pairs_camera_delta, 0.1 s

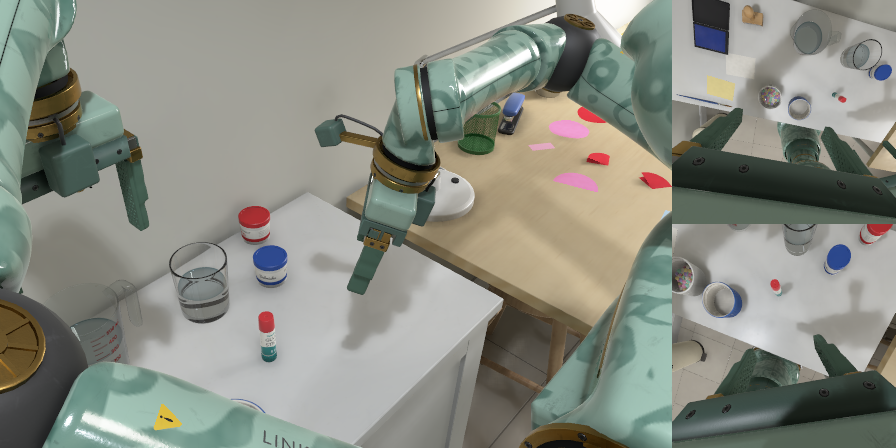R 32 38 747, -28 74 61, 15 -60 79, 80. L -224 18 555, -1 80 61, 68 -44 59, 110. Camera 676, 0 -80 -60

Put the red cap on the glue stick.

done
